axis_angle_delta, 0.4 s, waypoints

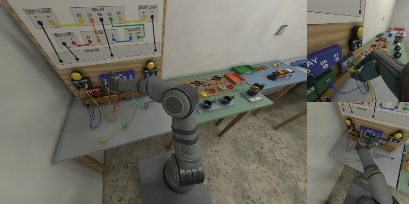R 582 138 232, 64 17 -75, 25 -97 0, 2, tips 13 27 105, 13 48 106, 6 37 56. Base. Head -15 48. Camera 16 139 669, 65 -17 -74, -26 -97 0

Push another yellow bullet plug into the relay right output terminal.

position: 5.0 -0.7 -0.9; rotation: -0.03 0.07 -1.00 12.4; gripper: 0.0; thumb: 0.2 0.9 -0.3; index: 0.2 -0.9 -0.3; middle: 0.0 0.0 0.0
head: 0.1 0.0
